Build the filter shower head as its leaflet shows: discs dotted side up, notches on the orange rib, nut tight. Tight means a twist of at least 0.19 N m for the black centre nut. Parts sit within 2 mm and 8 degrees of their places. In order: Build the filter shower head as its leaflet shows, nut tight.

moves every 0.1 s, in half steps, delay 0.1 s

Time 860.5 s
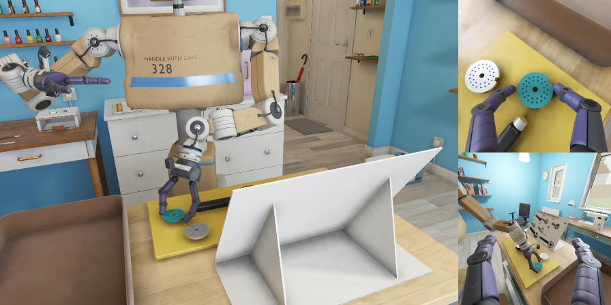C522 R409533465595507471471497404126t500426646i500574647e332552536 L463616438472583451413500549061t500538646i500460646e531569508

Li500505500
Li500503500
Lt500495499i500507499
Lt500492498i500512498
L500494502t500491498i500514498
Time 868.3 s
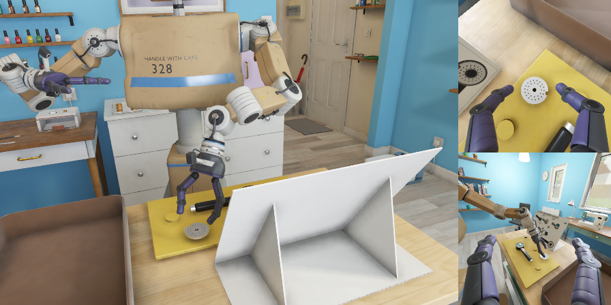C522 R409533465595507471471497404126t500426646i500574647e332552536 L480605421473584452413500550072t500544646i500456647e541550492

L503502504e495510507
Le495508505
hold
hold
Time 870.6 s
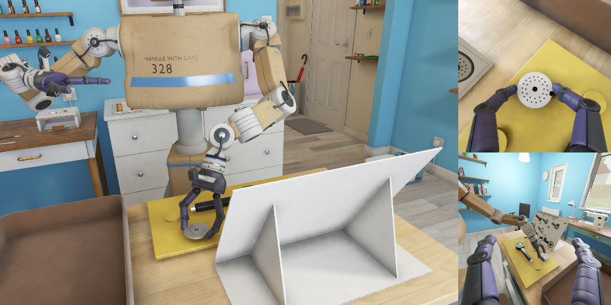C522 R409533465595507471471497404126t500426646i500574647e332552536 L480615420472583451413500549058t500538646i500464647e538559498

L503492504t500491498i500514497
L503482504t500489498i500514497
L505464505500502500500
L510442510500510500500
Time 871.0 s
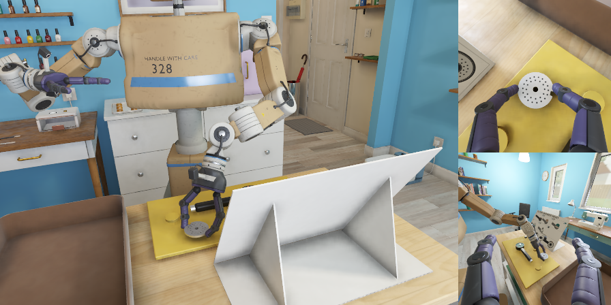C522 R409533465595507471471497404126t500426646i500574647e332552536 L480614421472583451413500549055t500537646i500466646e538559498

L526442529500516500500e517502505
L547460554500520500500e535518524
L563480571500524500500e556520534
L571494578502524500500e573512537
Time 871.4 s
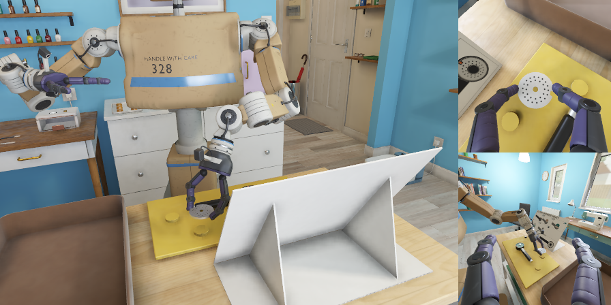C522 R409533465595507471471497404126t500426646i500574647e332552536 L485604426468583454418501558055t500537646i500466646e543560500

L571500578502524502500e583500537
L571502578502524502500e597484538
L568502576502524500500e602470539
L561502571502524500500e593464538
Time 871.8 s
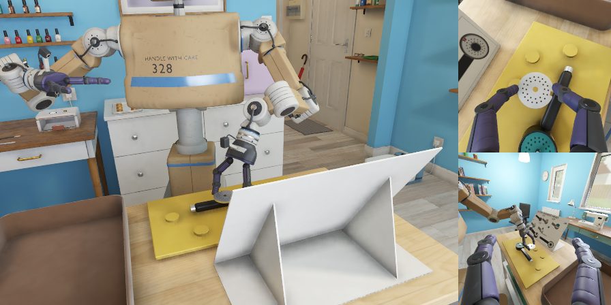C522 R409533465595507471471497404126t500426646i500574647e332552536 L500604442460582459429501571055t500537646i500466646e561561509

L551502561502520502500e573468537
L543502551502516502500e552478535
L529500535502510502500
L518498521502506502500
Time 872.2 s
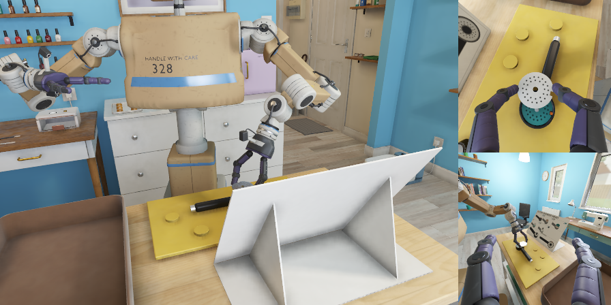C522 R409533465595507471471497404126t500426646i500574647e332552536 L511604455456583465440501580055t500537646i500466646e577555517

L508498511
L503498505500502500500
hold
hold
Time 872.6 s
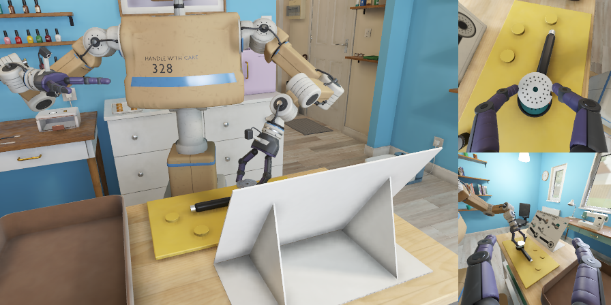C522 R409533465595507471471497404126t500426646i500574647e332552536 L513604458454583467442500581055t500537646i500466646e580555520

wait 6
L503498504
L507500505
L509500506
L510500508500502500500
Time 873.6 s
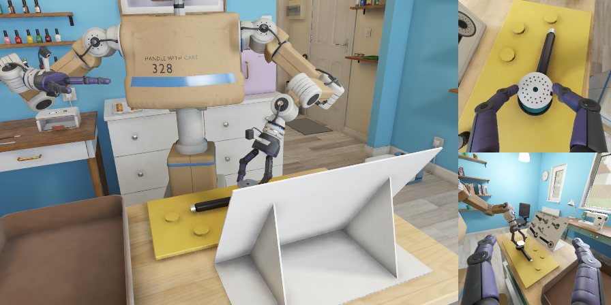C522 R409533465595507471471497404126t500426646i500574647e332552536 L514605458454583467442500582055t500537646i500466646e580554520

L510500508
L509500506
L509500506
L507502505
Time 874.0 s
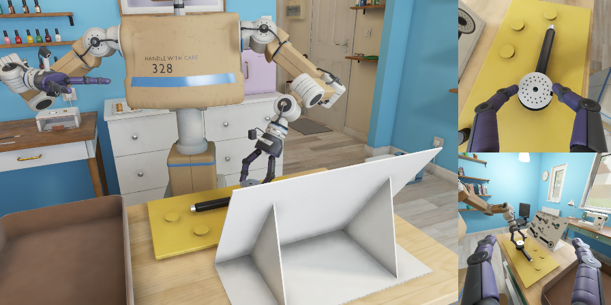C522 R409533465595507471471497404126t500426646i500574647e332552536 L516605459454583468443500582055t500537646i500466646e582554522

L502502502
L500504502
L500504502
L500506502
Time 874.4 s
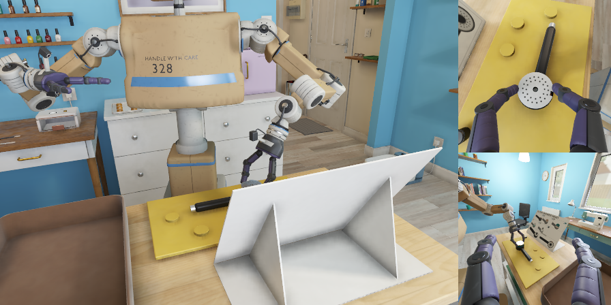C522 R409533465595507471471497404126t500426646i500574647e332552536 L516606459454583468443500582055t500537646i500466646e582554522

L500506502
L500506502
L500506502
hold
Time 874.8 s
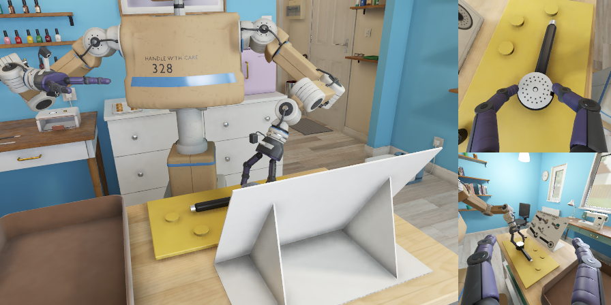C522 R409533465595507471471497404126t500426646i500574647e332552536 L516608459454583468443500582055t500537646i500466646e582555523

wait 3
Lt500492499i500511498
L500496502t500497500i500504500
L500494502t500501500i500499500
Lt500503500i500497500
L500494502t500505500i500495500
